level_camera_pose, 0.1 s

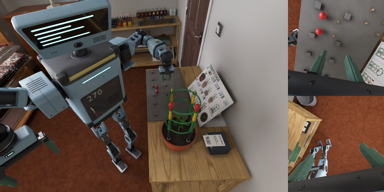R -347 415 152, 2 100 -2, -70 0 -72, 110. L 114 795 943, 0 100 -1, 99 0 10, 43. Base. Camera 973, -6 72 69, 100 9 0
R413604288502600498430500428110 L529699486500600499599500510043 B500500500

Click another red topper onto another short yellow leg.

L525708495500600499599500510043
